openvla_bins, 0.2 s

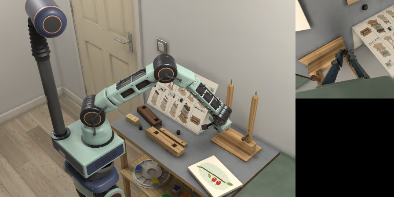R 357 151 1855, 11 31 94, -63 -71 31, 15. Base. Camera 1350, -4 -81 -58

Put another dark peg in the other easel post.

134 124 133 128 128 128 1 128 128 128
